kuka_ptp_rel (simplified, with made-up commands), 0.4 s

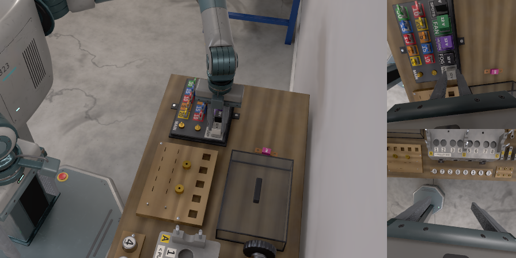R joints 126 70 -90 128 -58 109 -117, 383 -365 316, 0 0 -100, 0 -100 0, 128. L joints 92 39 -101 105 -91 80 -17, 591 193 36, 0 -1 -100, 99 11 0, 27. Torso joints 669. Camera 798 -663 1085, -20 60 -77, 95 32 0

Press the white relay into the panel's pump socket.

R: PTP_REL {A1 0.00, A2 0.08, A3 0.01, A4 0.14, A5 0.00, A6 -0.04, A7 0.06}
L: PTP_REL {A1 -0.22, A2 -0.08, A3 -0.04, A4 -0.13, A5 -0.24, A6 -0.17, A7 -0.02}
L: GRIP(41.5)
